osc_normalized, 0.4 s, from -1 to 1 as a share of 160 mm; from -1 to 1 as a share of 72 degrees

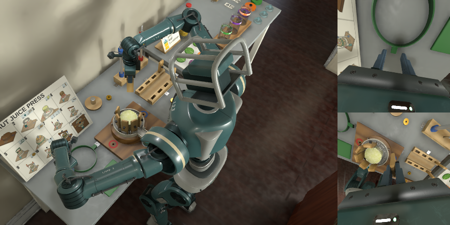R 429 -49 293, 0 -1 -100, 64 -77 1, 11. L 427 384 49, 1 0 -100, -100 0 -1, 39. Base. Camera -175 659 1395, 26 -50 -82, -80 -59 11

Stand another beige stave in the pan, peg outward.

[-0.062, 0.309, -0.133, -0.008, 0.002, 0.322, 0.87, 0.000, 0.000, 0.000, 0.000, 0.000, 0.000, 0.28, 0.000, 0.000, 0.000]
